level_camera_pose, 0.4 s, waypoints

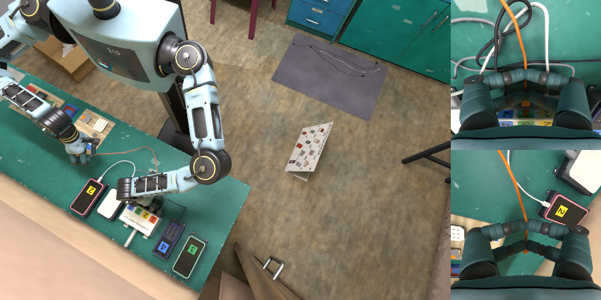R -532 865 271, -1 98 -22, -4 -22 -97, 0, tips 19 -6 108, 19 7 109, -19 6 108, -19 -6 108. L -309 959 126, 2 100 2, 88 -1 -48, 0, tips 19 4 110, 19 -7 110, -19 -6 107, -19 6 107. Base. Camera 1774, -1 95 32, 100 1 0
R367716318499598478496478403000t500500500i500500500m500500500r500500500 L423740282502600502588499452000t500500500i500500500m500500500r500500500 B500500500

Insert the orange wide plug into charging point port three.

R367716318499598478496478403001t500506496i500491493m500492494r500508494 L421739279502600502588499452000t500487488i500520480m500513487r500486486
